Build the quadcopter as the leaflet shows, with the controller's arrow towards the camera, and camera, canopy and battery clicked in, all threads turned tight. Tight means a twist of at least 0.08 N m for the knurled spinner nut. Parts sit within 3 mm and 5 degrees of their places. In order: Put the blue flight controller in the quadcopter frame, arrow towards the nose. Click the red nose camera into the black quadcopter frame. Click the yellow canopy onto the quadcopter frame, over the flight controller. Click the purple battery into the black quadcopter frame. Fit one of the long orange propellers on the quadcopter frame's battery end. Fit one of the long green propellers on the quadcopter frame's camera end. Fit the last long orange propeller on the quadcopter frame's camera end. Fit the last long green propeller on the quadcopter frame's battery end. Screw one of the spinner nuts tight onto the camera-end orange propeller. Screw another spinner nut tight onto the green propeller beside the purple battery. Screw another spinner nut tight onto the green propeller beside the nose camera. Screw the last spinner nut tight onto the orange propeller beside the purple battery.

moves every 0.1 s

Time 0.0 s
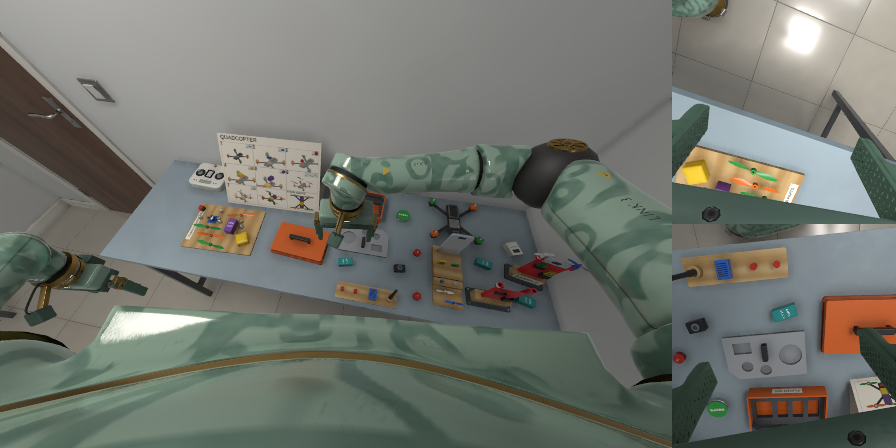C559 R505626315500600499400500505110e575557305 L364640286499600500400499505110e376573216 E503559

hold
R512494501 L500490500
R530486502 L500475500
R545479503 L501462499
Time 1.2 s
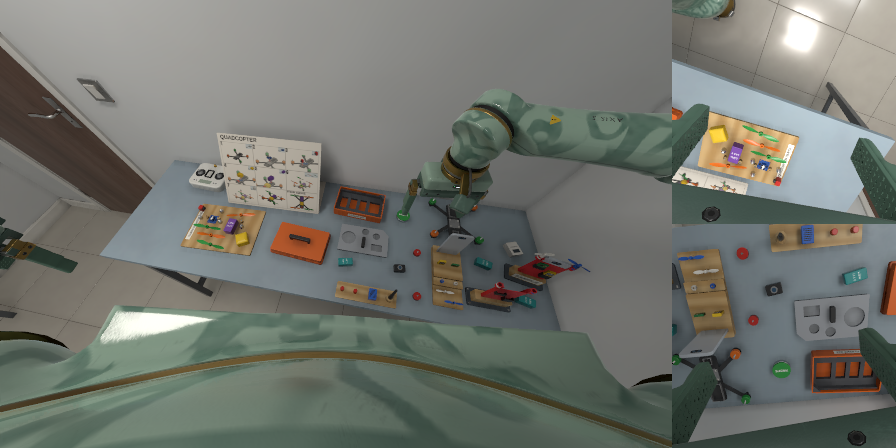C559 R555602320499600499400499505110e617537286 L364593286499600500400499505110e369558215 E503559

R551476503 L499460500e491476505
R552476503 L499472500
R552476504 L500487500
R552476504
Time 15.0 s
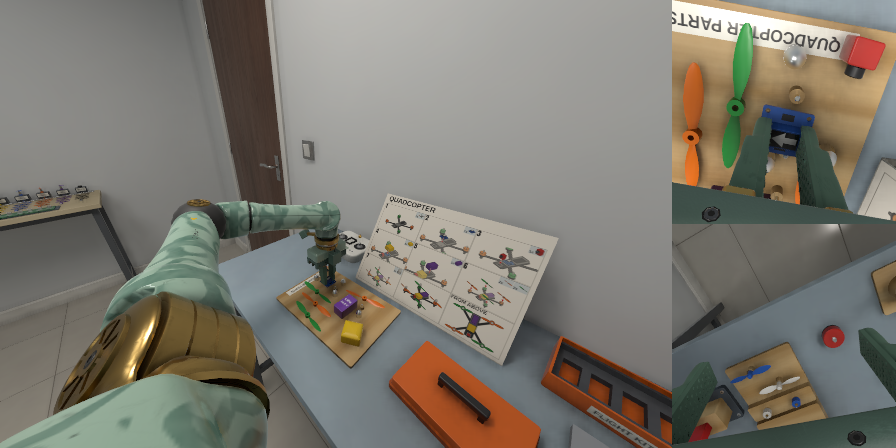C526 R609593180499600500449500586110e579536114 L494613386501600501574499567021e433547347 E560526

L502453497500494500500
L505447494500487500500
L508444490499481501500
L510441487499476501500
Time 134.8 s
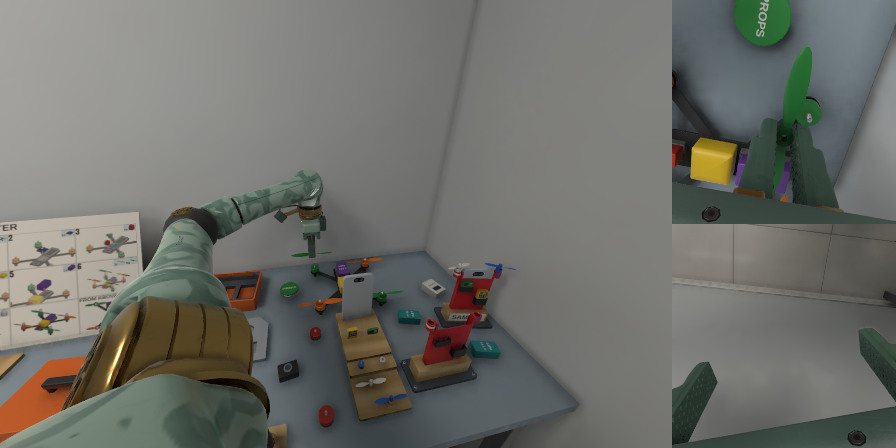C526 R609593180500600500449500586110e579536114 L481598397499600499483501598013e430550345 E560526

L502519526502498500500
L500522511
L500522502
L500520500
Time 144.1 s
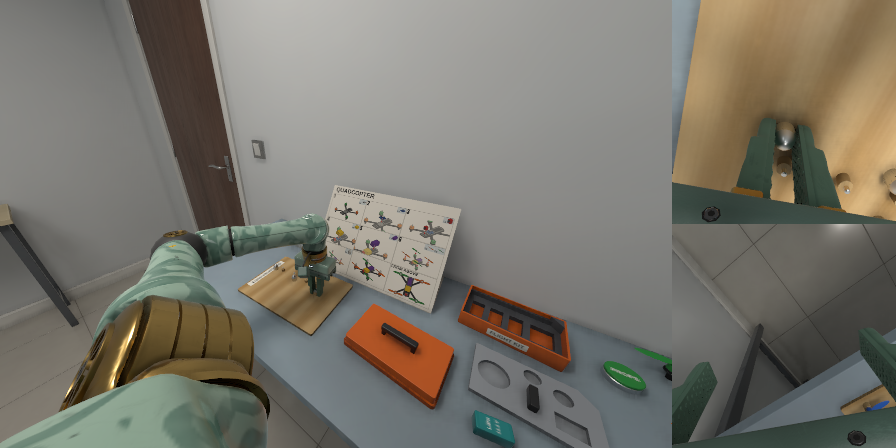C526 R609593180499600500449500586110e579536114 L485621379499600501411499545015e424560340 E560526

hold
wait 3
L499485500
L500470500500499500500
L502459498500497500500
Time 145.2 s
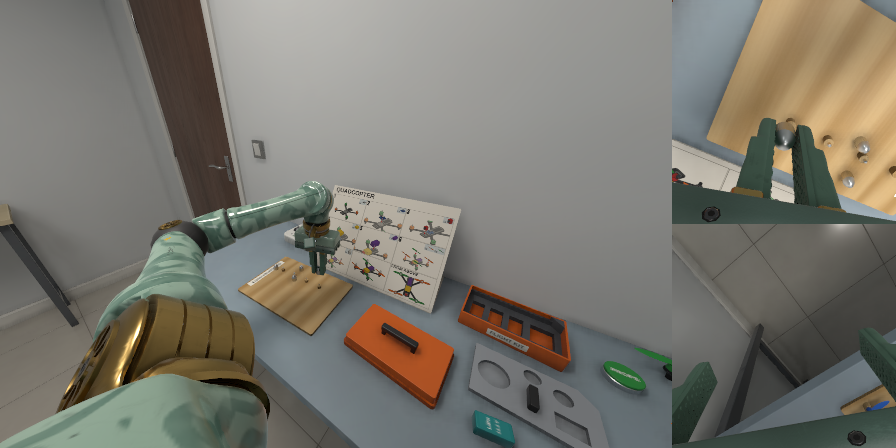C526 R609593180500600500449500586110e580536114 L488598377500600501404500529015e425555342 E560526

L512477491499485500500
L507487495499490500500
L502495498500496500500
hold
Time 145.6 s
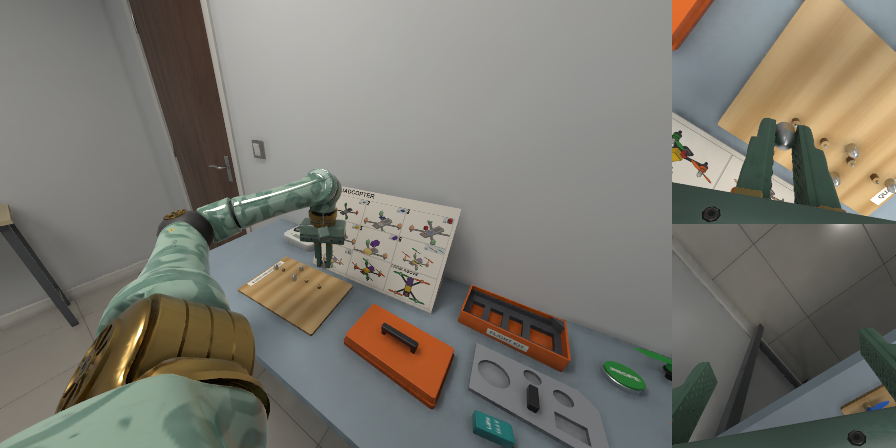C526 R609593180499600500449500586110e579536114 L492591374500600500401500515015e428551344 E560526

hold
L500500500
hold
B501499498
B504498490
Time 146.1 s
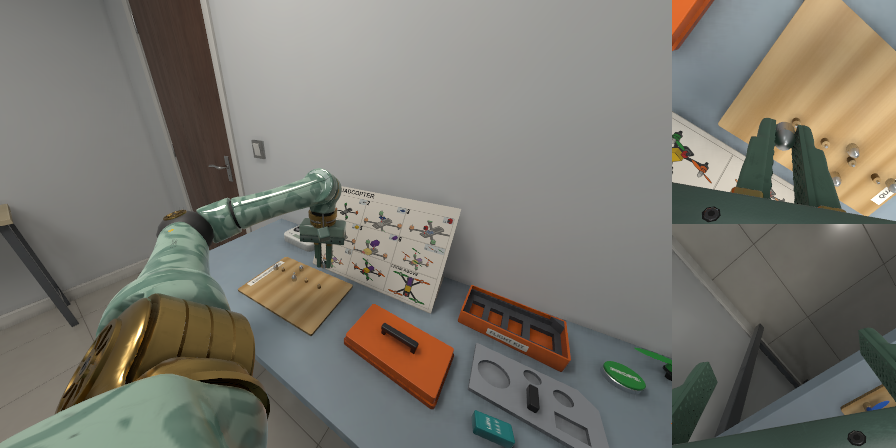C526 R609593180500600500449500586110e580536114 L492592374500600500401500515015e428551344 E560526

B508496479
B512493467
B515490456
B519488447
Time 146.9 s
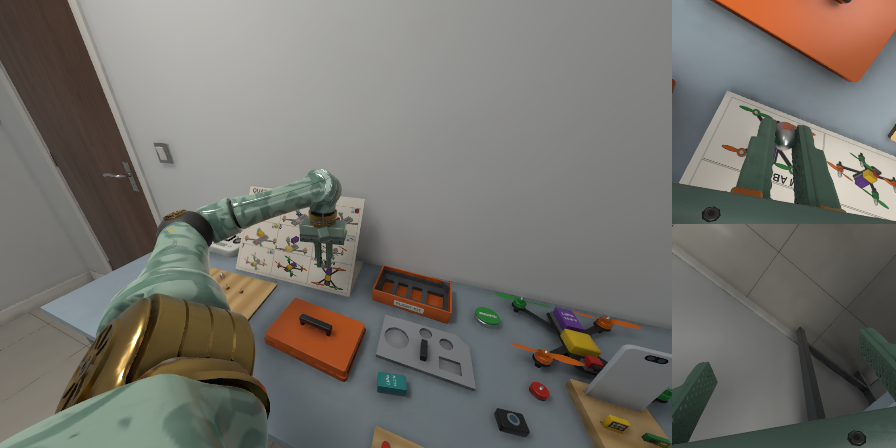C526 R609593180500600500449500586110e580536114 L492592374500600500401500515015e428551344 E560526

B528481419
B529481418
B528482420
B527482423
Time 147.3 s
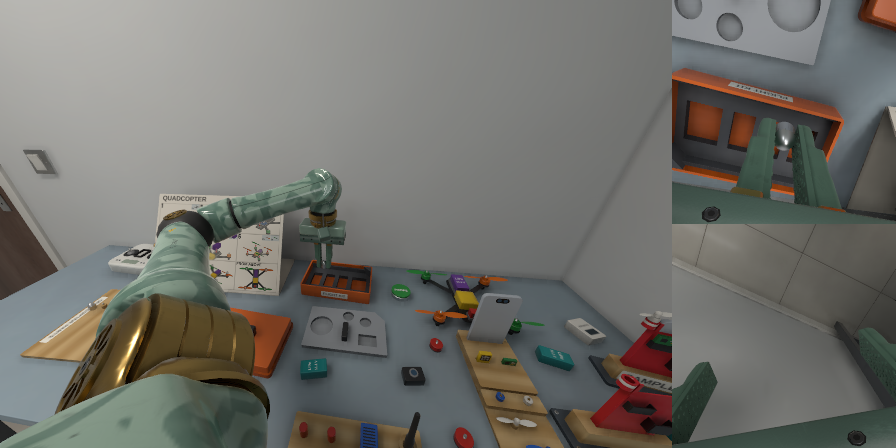C526 R609593180499600500449500586110e579536114 L492592374500600500401500515015e427551344 E560526

B526483427
B524485432
B521487440
B518489449
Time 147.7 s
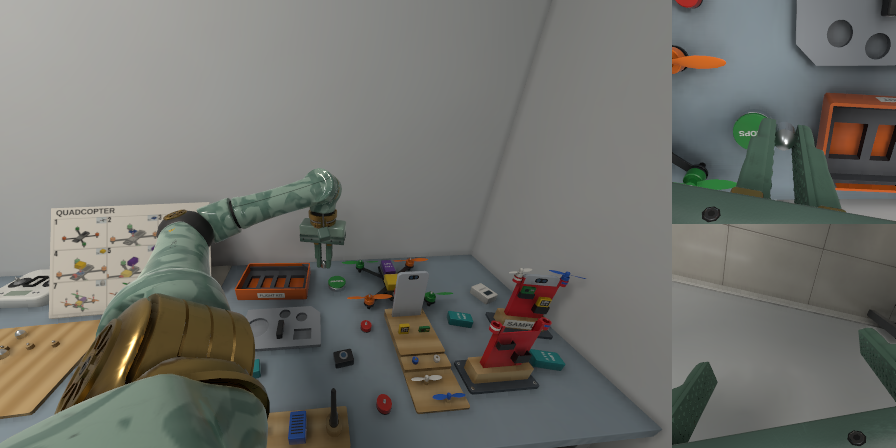C526 R609593180499600500449500586110e579536114 L492592374499600500401499515015e427551344 E560526

B515491458
B511493469
B507495481
B503498492
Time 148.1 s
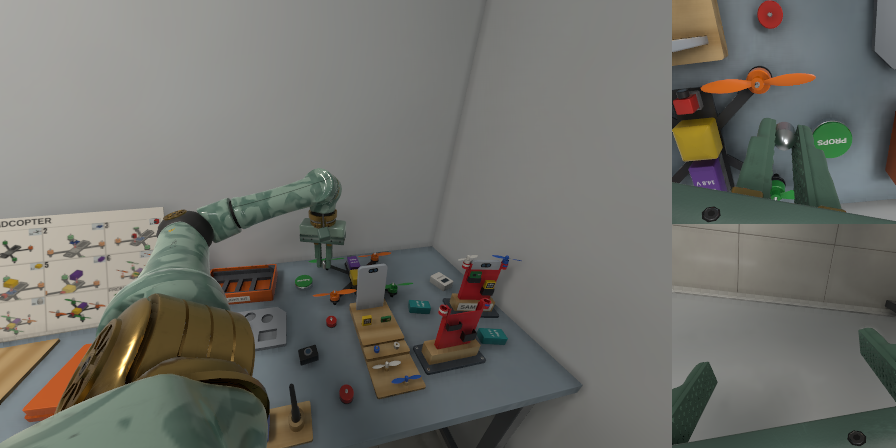C526 R609593180499600500449500586110e579536114 L492592374499600500401499515015e427551344 E560526

hold
hold
hold
hold
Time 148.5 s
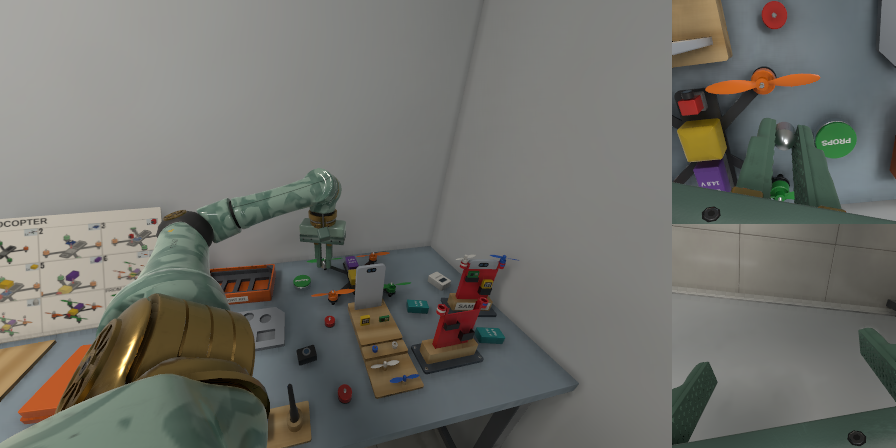C526 R609593180500600500449500586110e580536114 L492592374500600500401500515015e428551344 E560526

L506505497500490500500
L511512494500480500500
L514519493501476500500
L513522493501479499500
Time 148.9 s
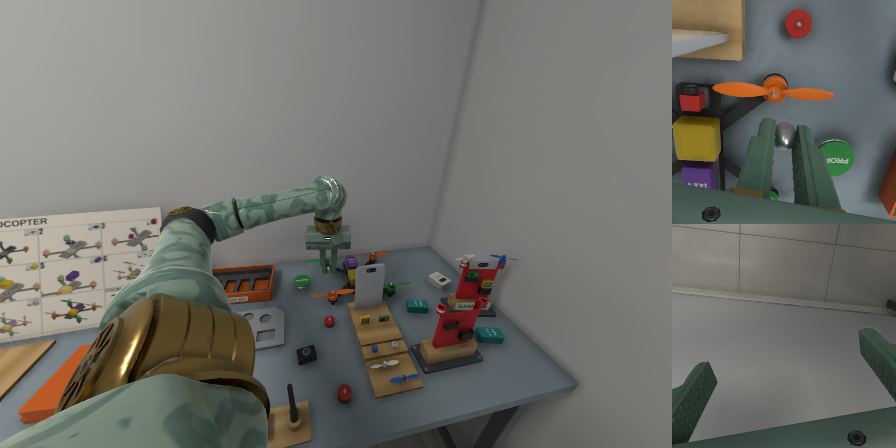C526 R609593180499600500449500586110e579536114 L496596373499600501400499493015e429549345 E560526

L508523496500487499500
L502521498
L500519500500499500500
L499517499
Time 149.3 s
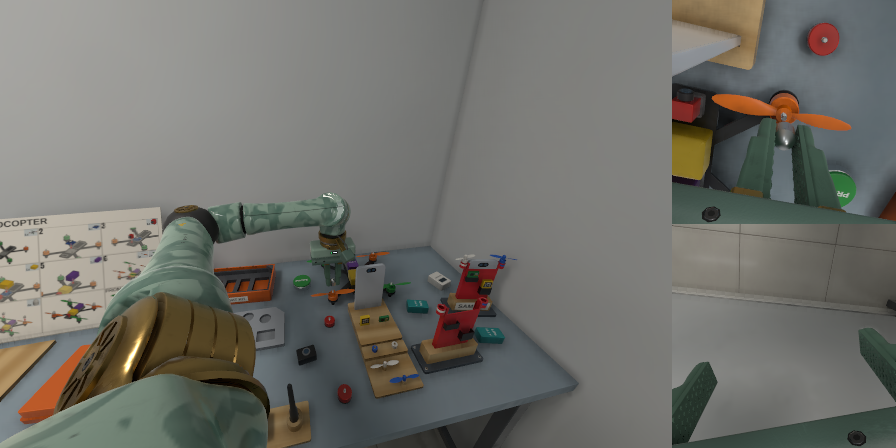C526 R609593180500600500449500586110e580536114 L498606372500600500402500481015e430549345 E560526

L500510500
L500503500
hold
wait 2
L499501499
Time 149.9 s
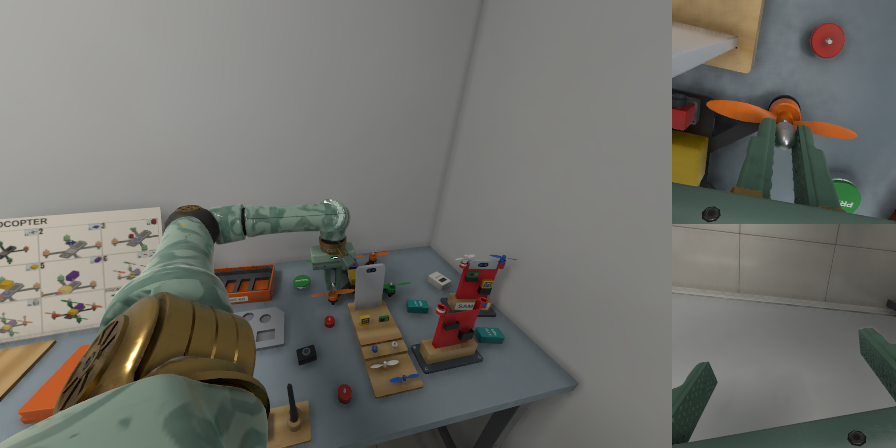C526 R609593180499600500449500586110e579536114 L498608372500600501402500481015e430549345 E560526

L499503498
L500506499
L500507499500503499500
L500504500500522499500
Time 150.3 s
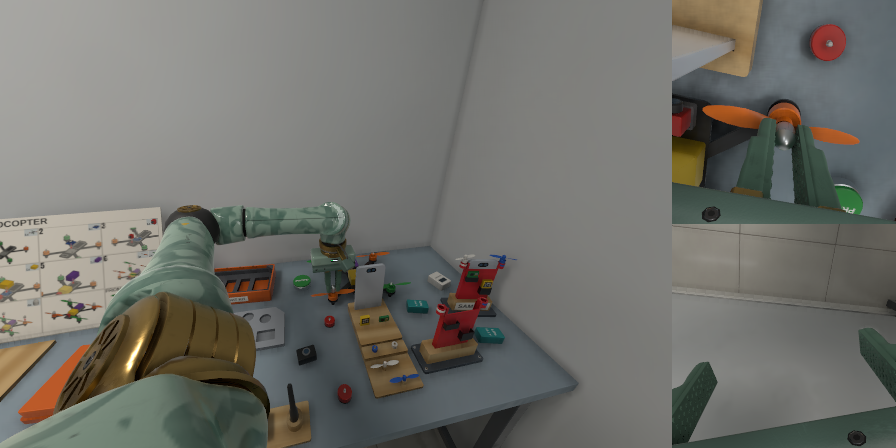C526 R609593180499600500449500586110e579536114 L498610371500600501402500482015e430550345 E560526

L500502499500543500500
L500502499500555500500
L500502499500557500500
L499502499500558500500
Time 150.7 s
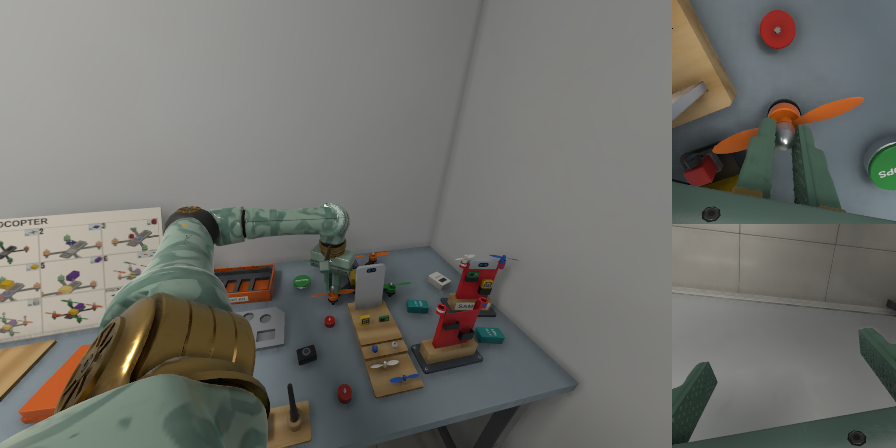C526 R609593180499600500449500586110e580536114 L498610371500600501413500550015e430550345 E560526

L499502499500558500500
L499502499500558500500
L499502499500558500500
L499502499500557500500
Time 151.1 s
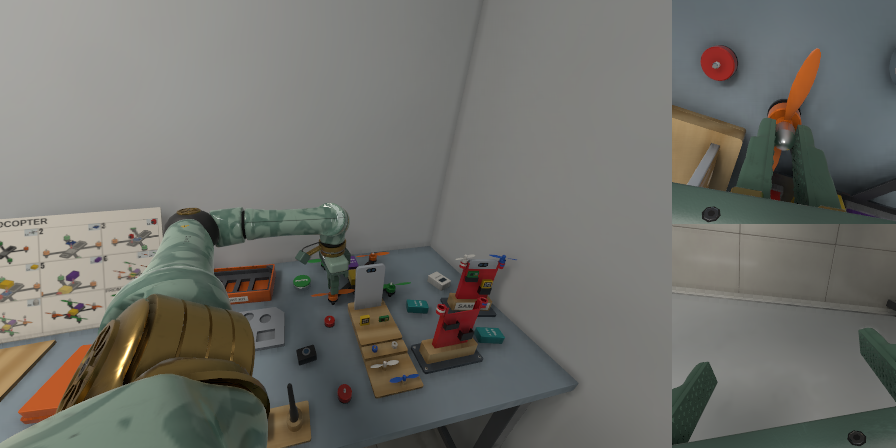C526 R609593180499600500449500586110e580536114 L498610371500600501478499597015e430551345 E560526

L499502499500557500500e501497502
L499502499500557500500
L499502499500558501500
L499502499500557501500
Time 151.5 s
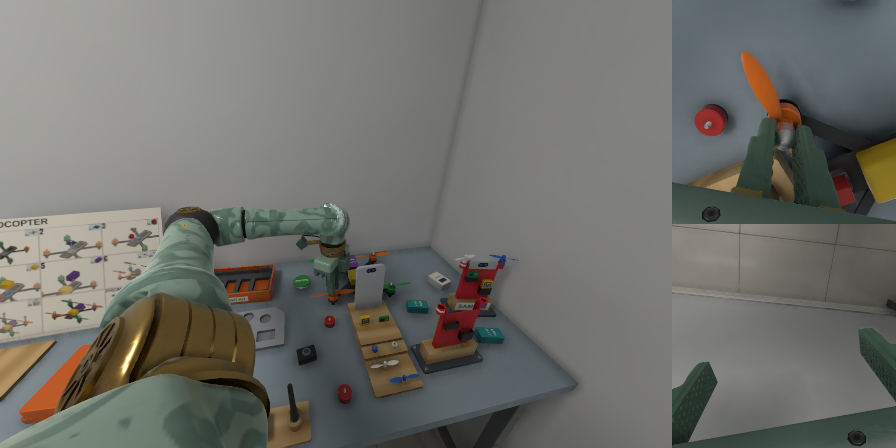C526 R609593180499600500449500586110e580536114 L498611371500600501556499583015e430550345 E560526

L499502499500557500500
L499502499500558500500
L499502500500557500500
L499502500500557500500
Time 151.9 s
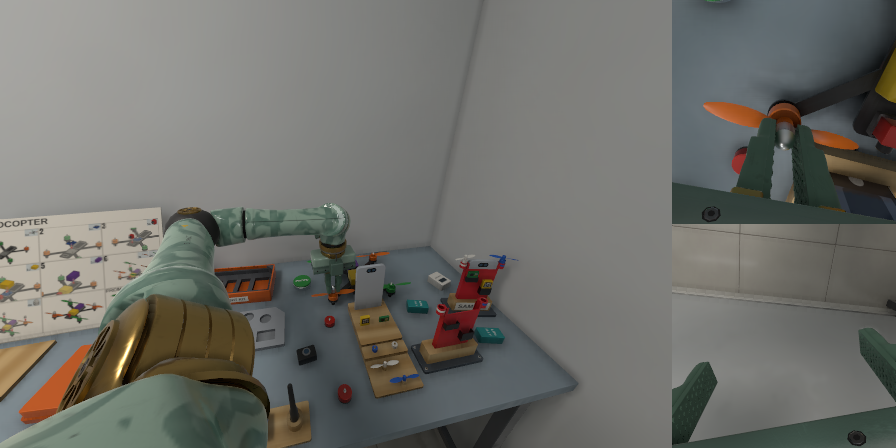C526 R609593180499600500449500586110e580536114 L498611371500600501599500516015e430551345 E560526

L499502500500557500500
L499502500500558500500
L499502500500557500500
L500502500500558500500
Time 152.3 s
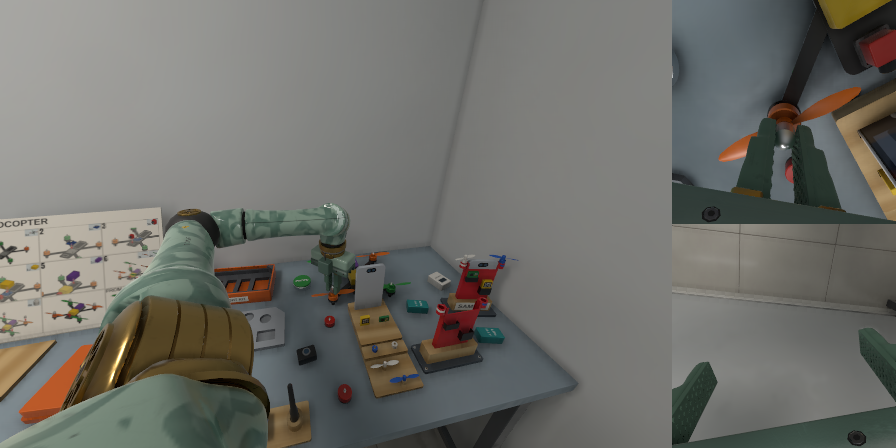C526 R609593180499600500449500586110e580536114 L498611371500600501579501439015e430551345 E560526

L500502500500558500500e500498501
L500502500500557500500
L499502500500553500500
L500502500500535500500
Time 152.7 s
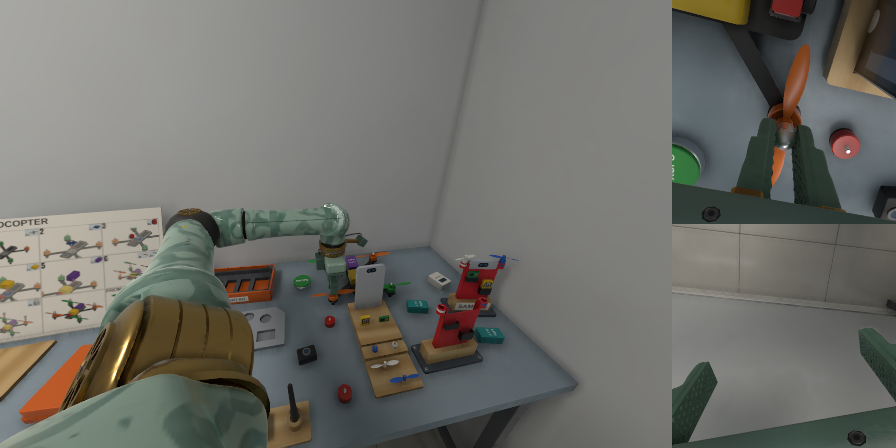C526 R609593180499600500449500586110e580536114 L498611371500600501510501401015e430551345 E560526

L500502499500514500500
hold
hold
L500502499499478500510
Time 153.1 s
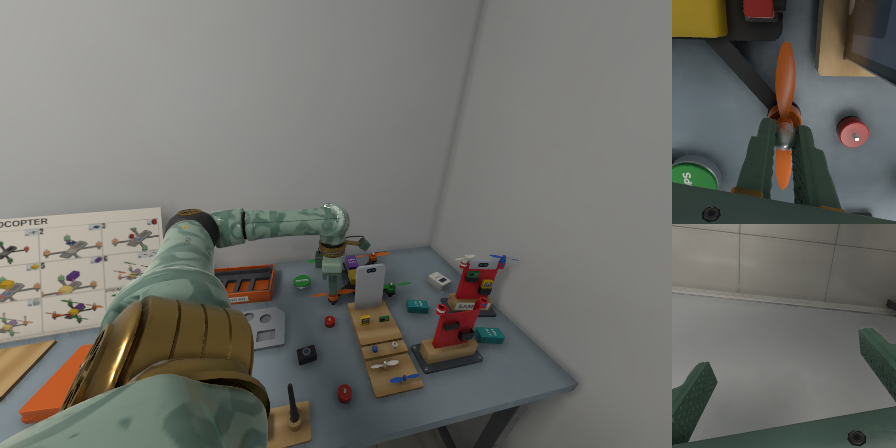C526 R609593180500600500449500586110e580536114 L498611371500600501498501400015e430551345 E560526

L500502500499455500507
L500501500500445500500
L500499500501444500500
L499499500500445500500
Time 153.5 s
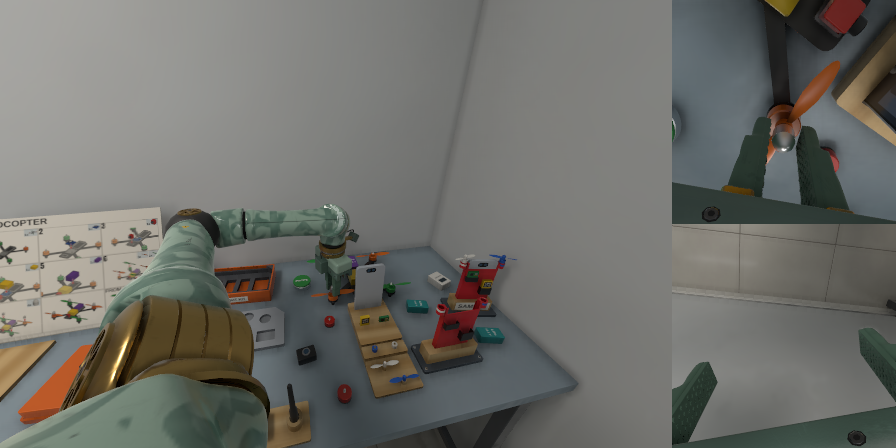C526 R609593180499600500449500586110e580536114 L498611371500600501563501423022e430551345 E560526

L500499500500444500500
L500499500500444500500
L500499499500444500500
L499500499500444500500
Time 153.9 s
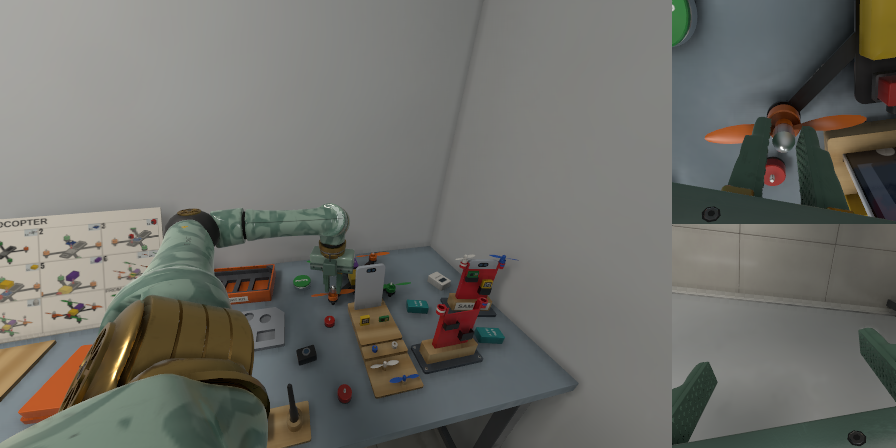C526 R609593180499600500449500586110e579536114 L498611371500600501600500492022e430551345 E560526

L499500500500444501500
L500499500500445501500
L500499500500445500500
L500499500500445500500
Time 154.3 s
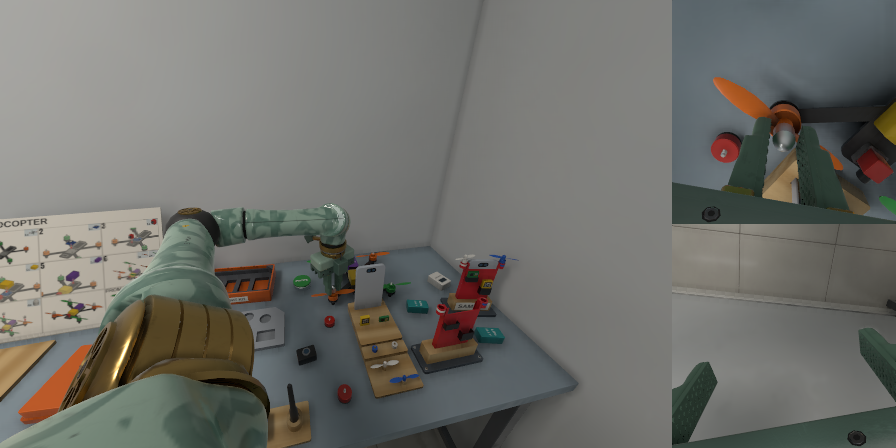C526 R609593180499600500449500586110e579536114 L498611371500600501575500567022e430551345 E560526

L499500500500444500500
L500500500500444500500
L500500499500444500500
L500499499500444500500
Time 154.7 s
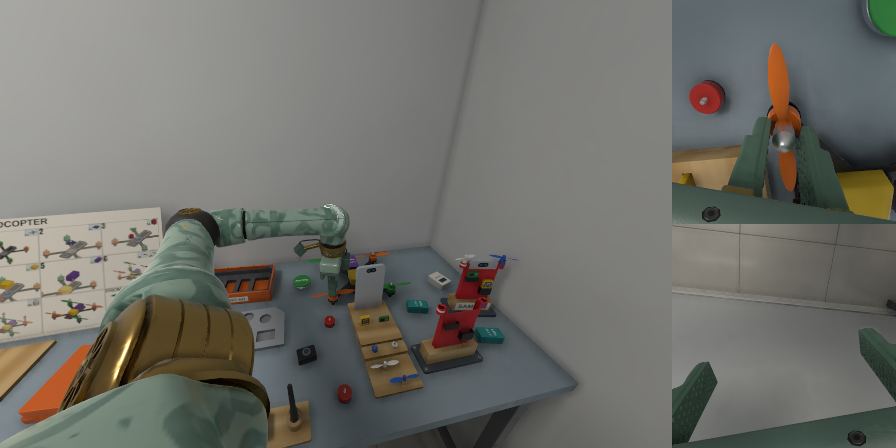C526 R609593180499600500449500586110e579536114 L498611371500600501504499600022e430551345 E560526

L499499500500444500500
L499499500500444500500
L500499500500444500500
L500499500500445500500
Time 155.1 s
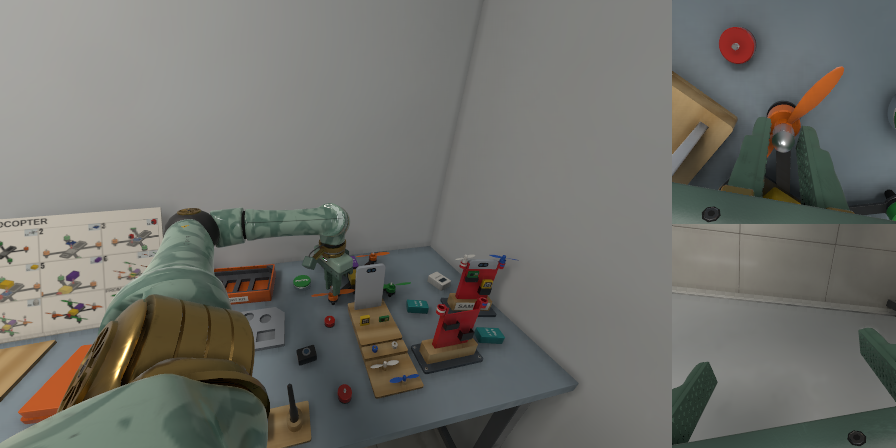C526 R609593180499600500449500586110e580536114 L498611371500600501430499572022e430551345 E560526

L500499500500452500478e500497501
L499500500500489500500
L499500499500529500500
L499500500500551500500
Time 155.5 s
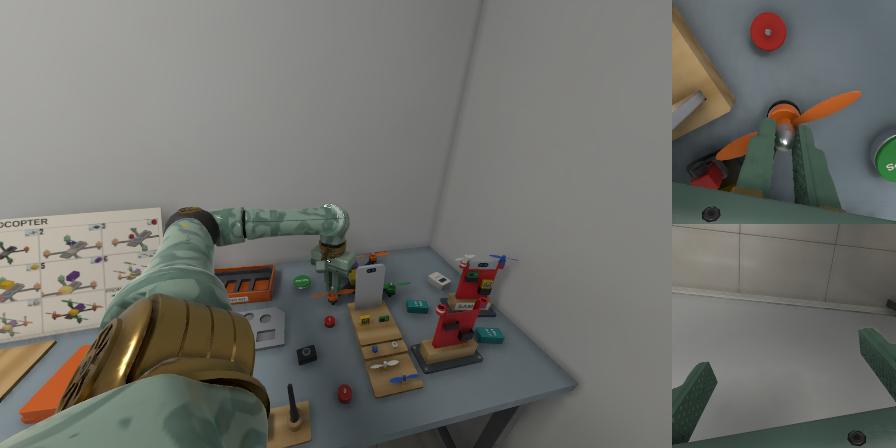C526 R609593180499600500449500586110e580536114 L498611371500600501418499557015e430550345 E560526

L500500500500556500500
L500500500500557500500
L500500500500556500500
L499500500500556500500e500499501
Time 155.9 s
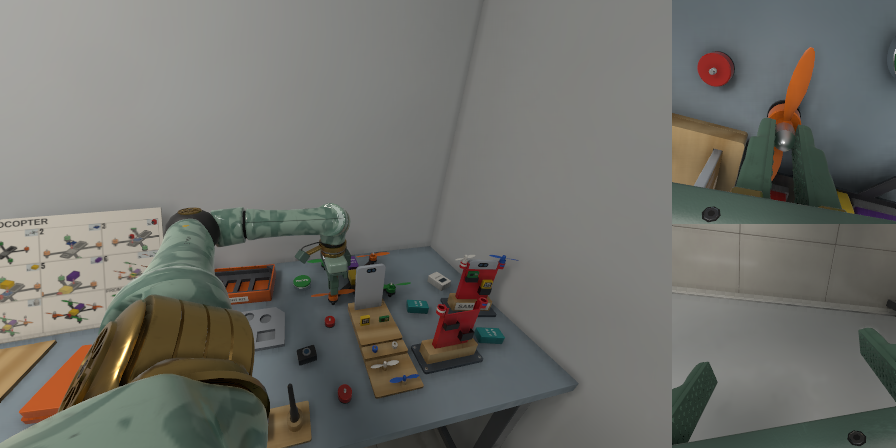C526 R609593180499600500449500586110e580536114 L498611371500600501484499599015e430551345 E560526

L499500499500556500500
L500500499500555500500
L500500499500556500500
L500500500500556500500
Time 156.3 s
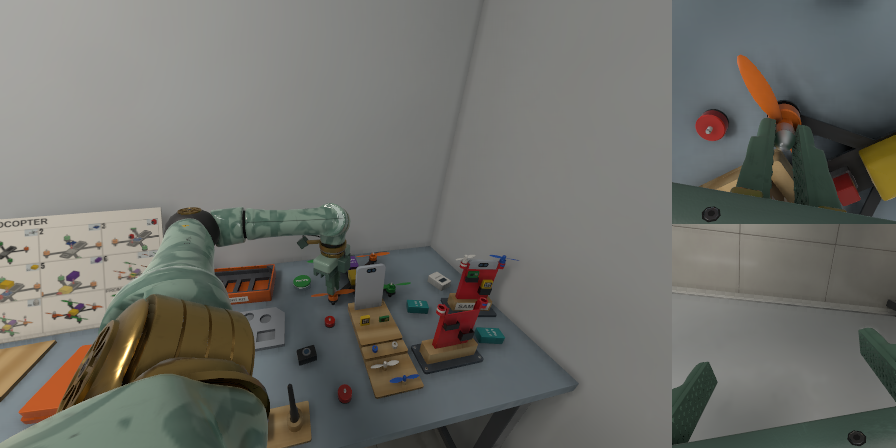C526 R609593180500600500449500586110e580536114 L498611371500600501560499580015e430551345 E560526

L500500500500556500500
L500500500500555500500
L500500499500556500500
L500500499500556500500e500499501
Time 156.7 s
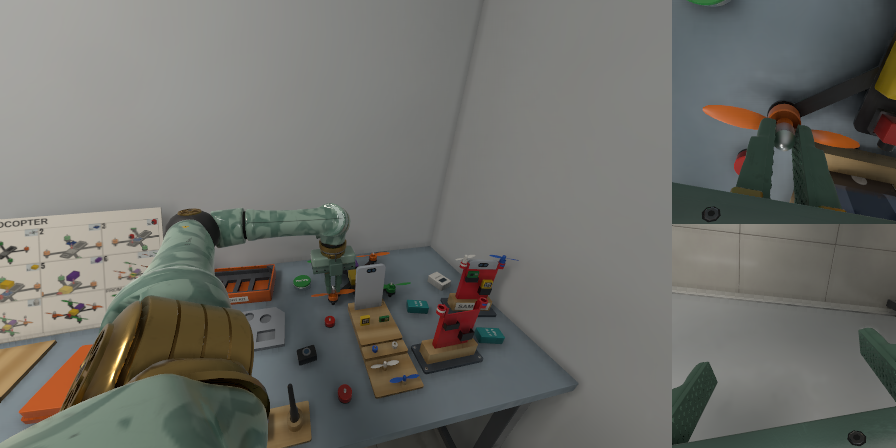C526 R609593180500600500449500586110e580536114 L498611371500600501599500512015e430551345 E560526

L500500499500556500500
L500500500500556500500
L500500500500555500500
L500500500500556500500
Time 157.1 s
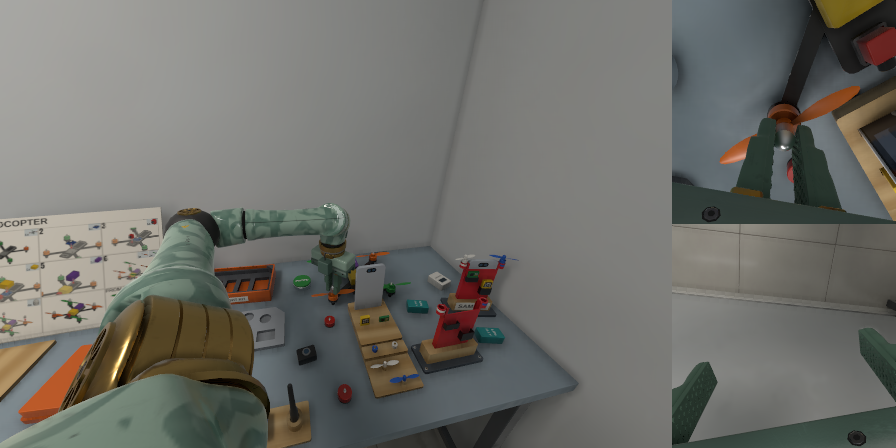C526 R609593180500600500449500586110e580536114 L498611371500600501577501437015e430551345 E560526

L500500500500556500500
L500500500500555500500
L500500500500548500510e500498501
L500500500500512500507
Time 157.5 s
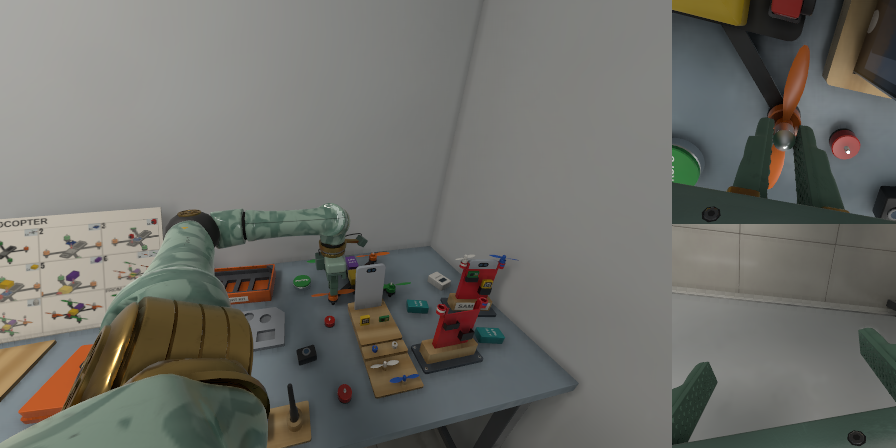C526 R609593180499600500449500586110e580536114 L498611371500600501511501401025e430551345 E560526

L500500499500471500500
L499499500500449500500
L499500500500444500500
L500500500500444500500
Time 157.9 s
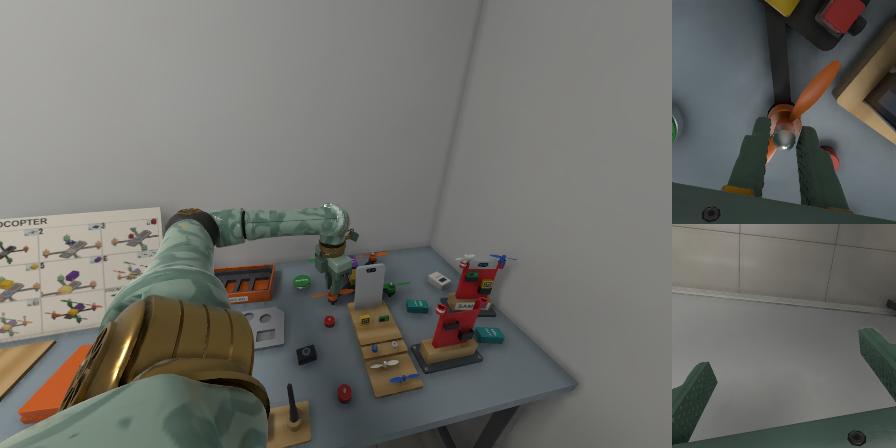C526 R609593180500600500449500586110e579536114 L498611371500600501563501422022e430551345 E560526

L500500499500444500500
L500499500500444500500
L499499500500444500500
L500499500500444500500
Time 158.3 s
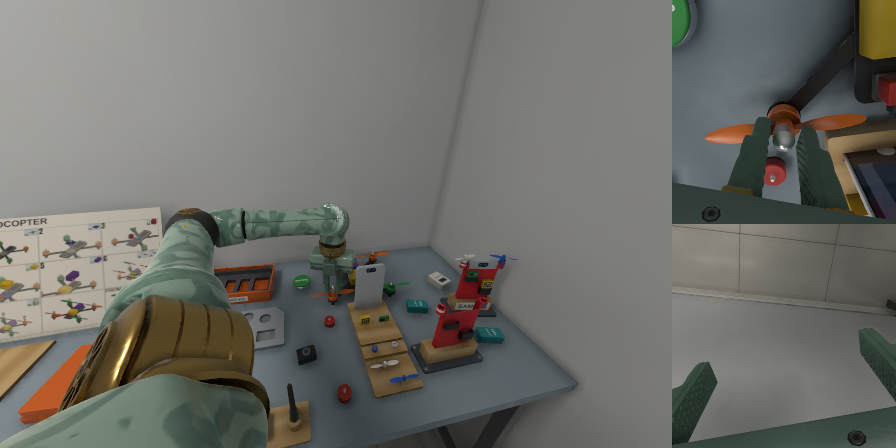C526 R609593180499600500449500586110e579536114 L498611371500600501600500492022e430551345 E560526

L500500499500444500500
L500500500500444500500
L499500500500444500500
L499499500500445500500
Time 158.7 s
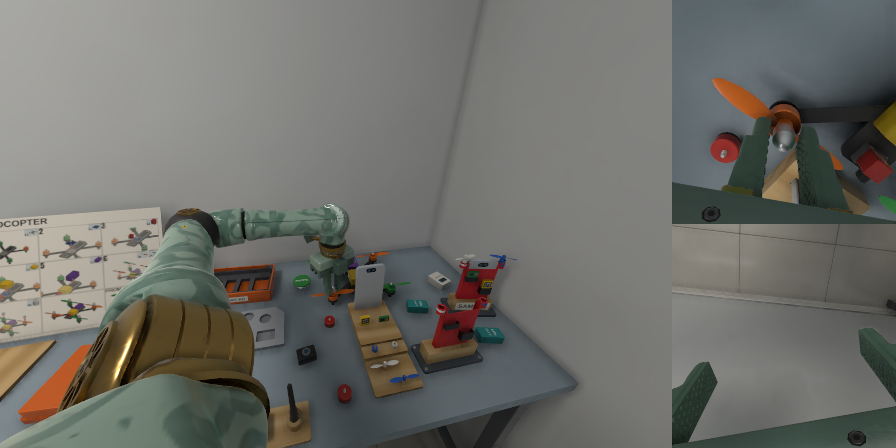C526 R609593180499600500449500586110e579536114 L498611371500600501575499567022e430551345 E560526

L499499499499444500500
L500500500499444500500
L500500500500444501500
L500500500500445501500
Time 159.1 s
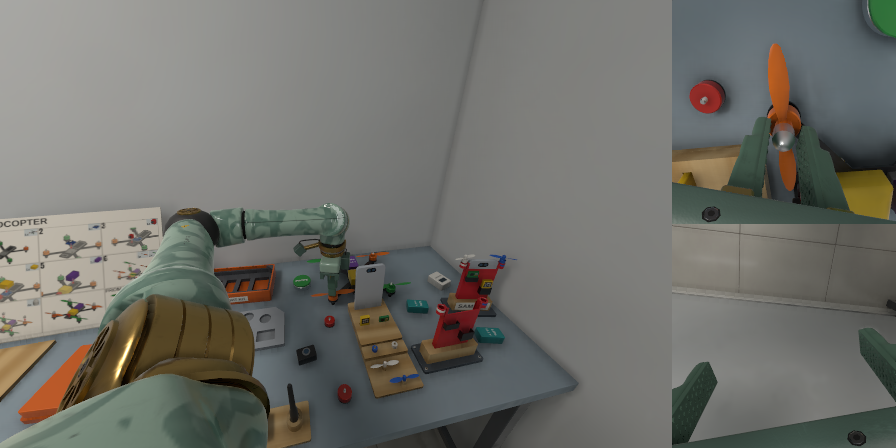C526 R609593180499600500449500586110e580536114 L498611371500600501503499600022e430551345 E560526

L500499500500445500500
L499499500500444500500
L499500499500444500500
L500500499500444500500
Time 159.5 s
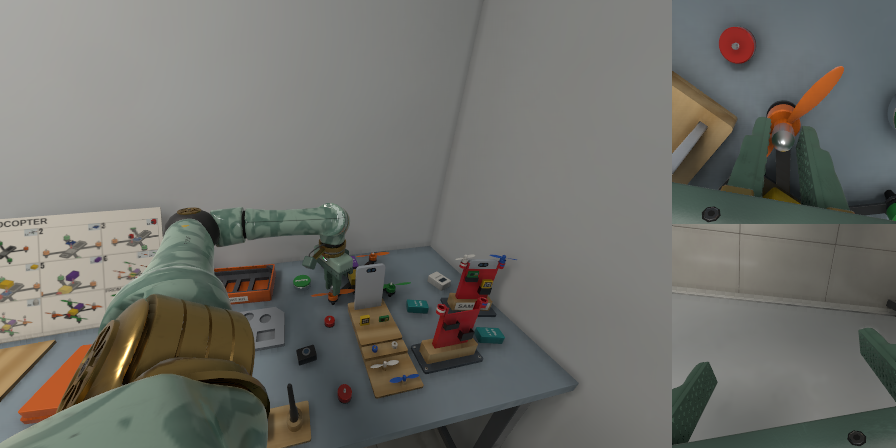C526 R609593180499600500449500586110e579536114 L498611371500600501430499572022e430551345 E560526

L500499500500448500500e500497501
L500499500500467500500
hold
L500500500500498500500
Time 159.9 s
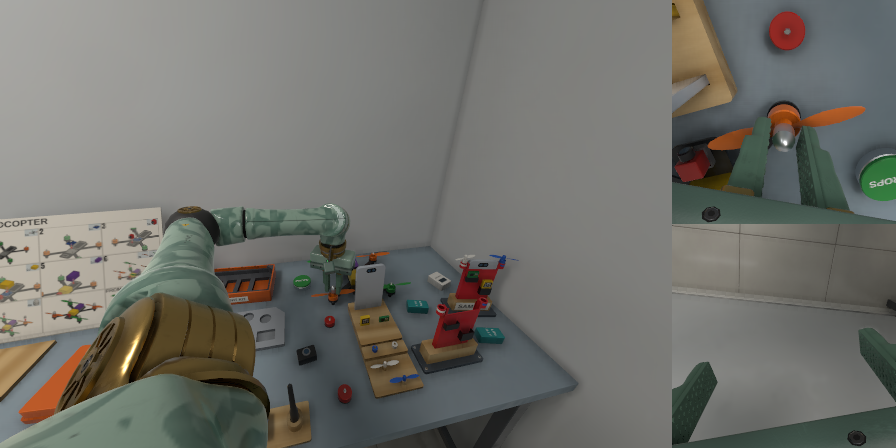C526 R609593180500600500449500586110e580536114 L498611371500600501405500530022e430550345 E560526

hold
L499499500500504500478
L499499500500523500500
L500500500500543499500
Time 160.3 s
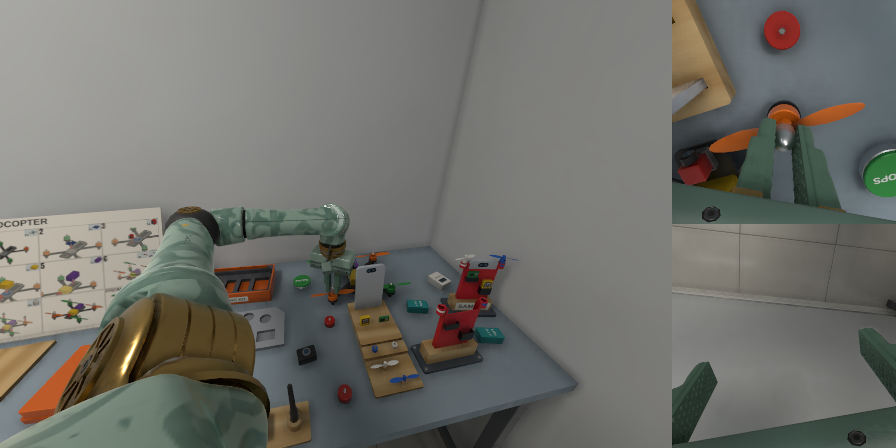C526 R609593180499600500449500586110e580536114 L498611371500600500409499542014e430550345 E560526

L500499499500553499500
L500499499500555500500
L500499500500556500500
L500499500500556500500
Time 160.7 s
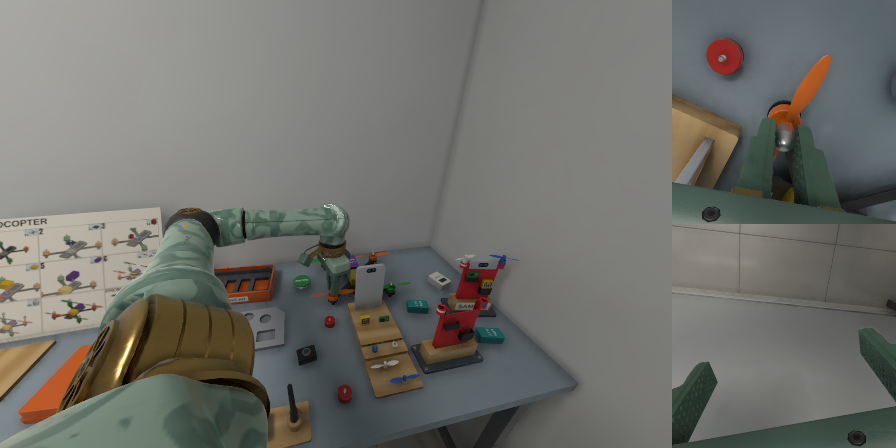C526 R609593180499600500449500586110e580536114 L498611371500600500465500594014e430551345 E560526

L500500500500556500500
L500500500500556500500e500498501
L500499500500555500500
L500500500500556500500
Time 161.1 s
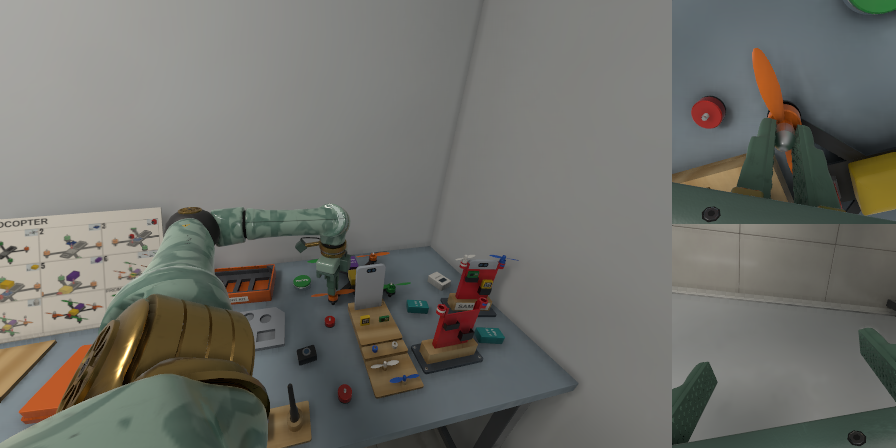C526 R609593180500600500449500586110e580536114 L498611371500600501543500590014e430550345 E560526

L500500500500556500500
L499499500500555500500
L499500500500555500500
L500500500500556500500
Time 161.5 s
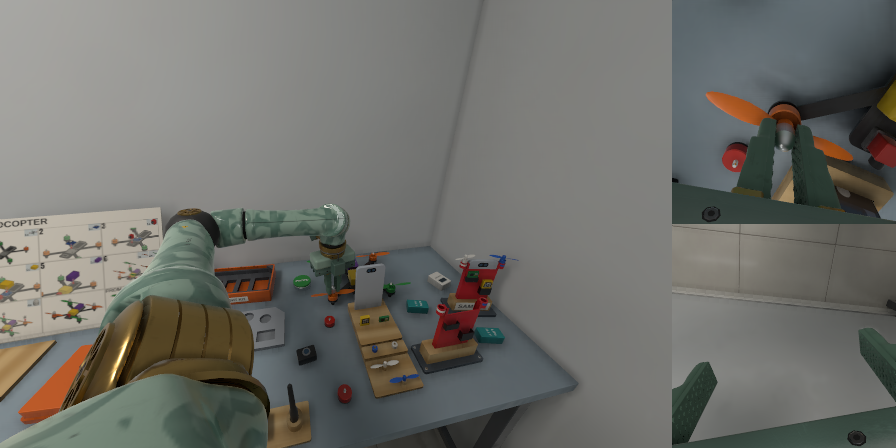C526 R609593180499600500449500586110e580536114 L498611371500600501595500532014e430551345 E560526

L500500500500556500500e500498501
L500500500500556500500
L500500500500556500500
L500500500500556500500
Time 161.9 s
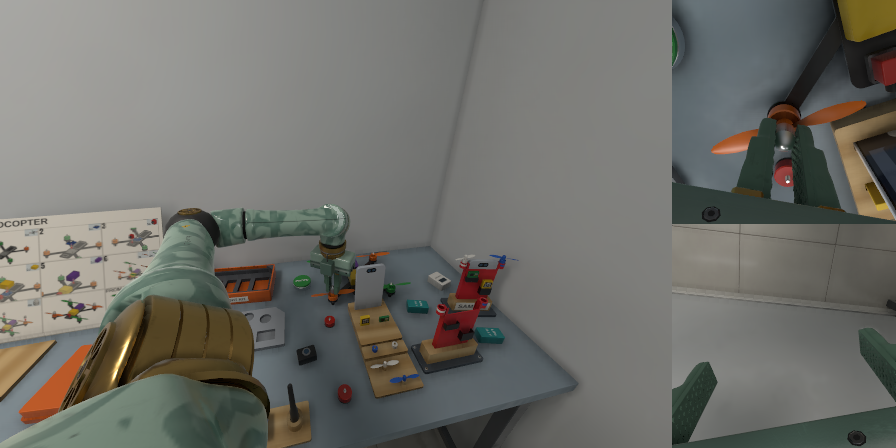C526 R609593180499600500449500586110e580536114 L498611371500600501588501453014e430551345 E560526

L500500500500556500500
L500500499499555500500
L500500499499556500500e500498501
L500500499500549500510
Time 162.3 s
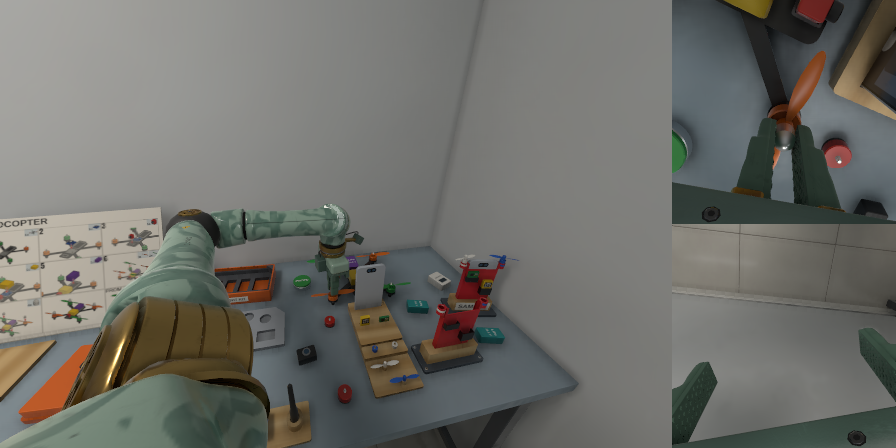C526 R609593180499600500449500586110e580536114 L498611371499600501527501404014e430551345 E560526

L500499500500511500508
L500499500500470500500
L500499500500448500500
L500500499500444500500
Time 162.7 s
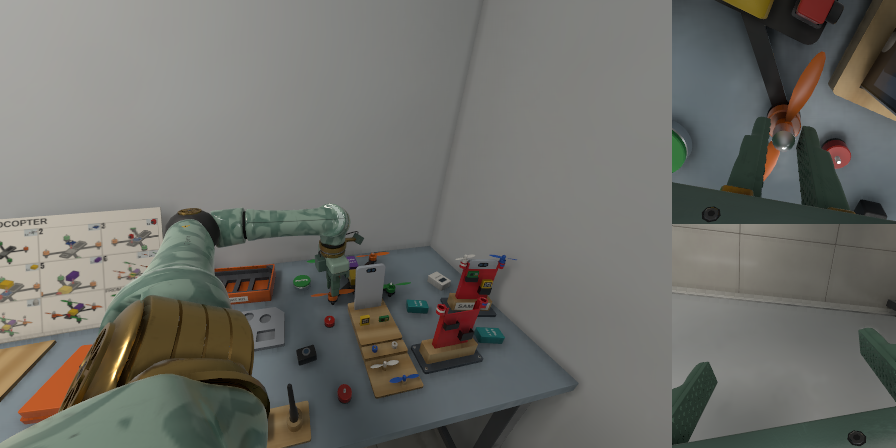C526 R609593180499600500449500586110e580536114 L498611371499600501547501412022e430551345 E560526

L500500500500444500500
L499499500500444500500
L499499500500445500500
L500500500500444500500
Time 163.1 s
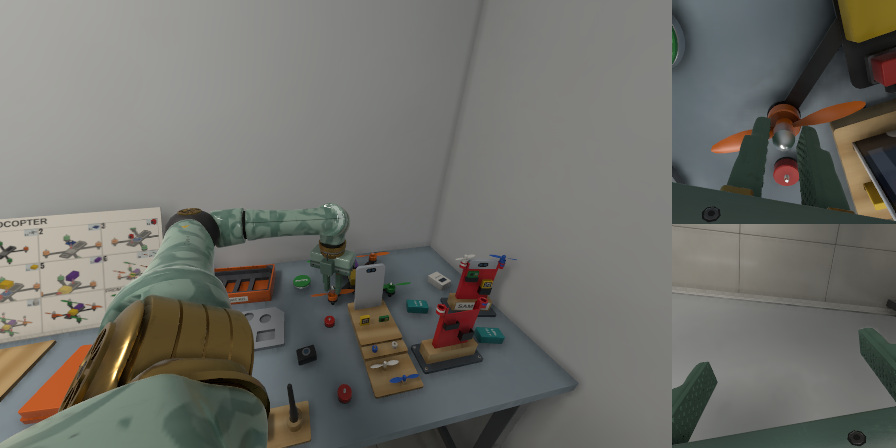C526 R609593180499600500449500586110e580536114 L498611371500600500596500472022e430551345 E560526

L500500500500444500500
L499499500500445500500
L499499499500445500500
L500500499500444500500
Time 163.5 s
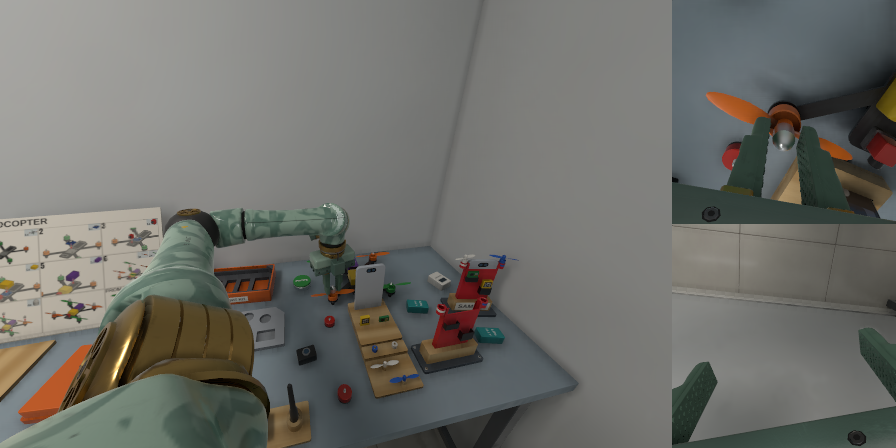C526 R609593180499600500449500586110e580536114 L498611371500600500587500550022e430551345 E560526

L500500500500444500500
L500499500500444500500
L500499500500444500500
L500499500500444500500
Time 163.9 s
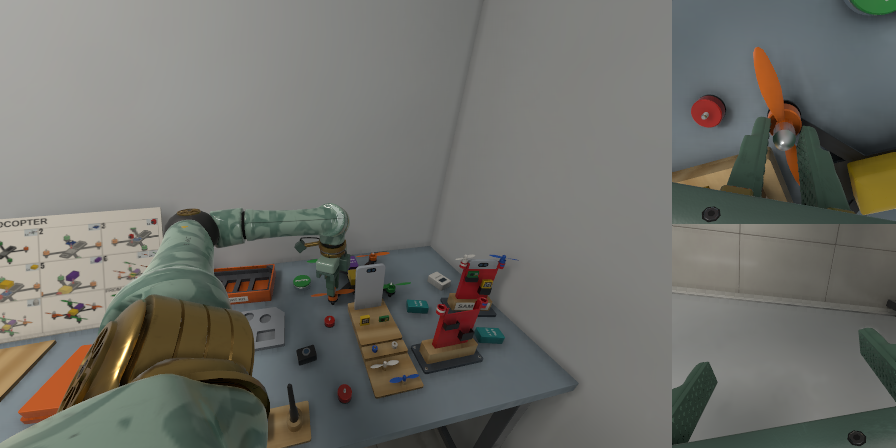C526 R609593180499600500449500586110e580536114 L498611371500600501524499597022e430551345 E560526

L499499500500444500500
L499499500499445500500
L500500499499445500500
L500500500500444500500
